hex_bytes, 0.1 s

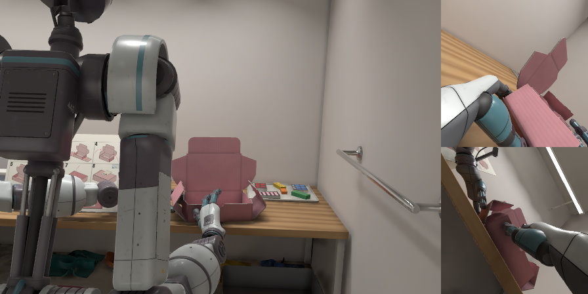R 21 509 1426, 39 38 84, -25 -83 49, 28, tips 88 108 107, 43 152 141, 7 162 149. L -143 491 1548, 93 31 -22, -23 0 -97, 114, tips 21 10 153, 30 -125 155, 6 -125 155. Base. Camera 1329, 1 17 98, 100 -3 0

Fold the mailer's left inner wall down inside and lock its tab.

8008008007FA80A7FBC3D80080080080080080080080080080380780D81D8007F60CC800800800800800800800800800800800800
